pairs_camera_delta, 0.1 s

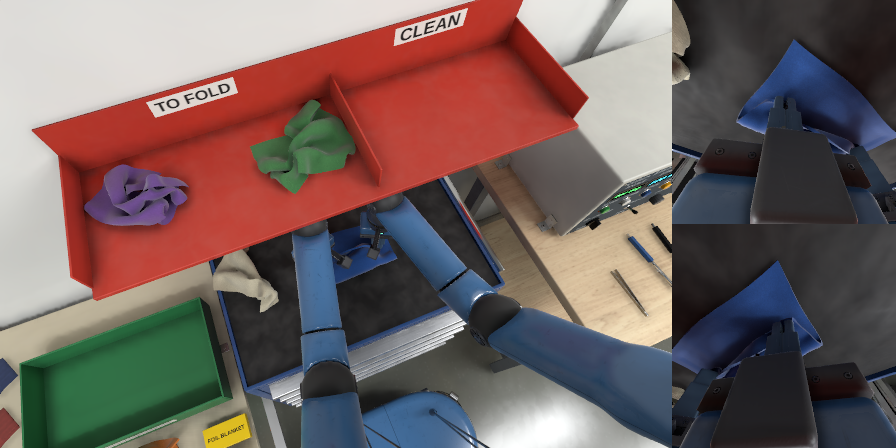R 108 47 1050, 2 44 90, 100 5 -5, 4. L -51 100 1027, 2 44 90, 69 -66 31, 4. Base. Camera 991, -2 -44 -90

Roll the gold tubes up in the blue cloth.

R: position x=+1 y=+1 z=+1 grip=+1 | L: position x=+1 y=+1 z=+0 rotation rx=+0.1 ry=+0.1 rz=+0.1 grip=-1
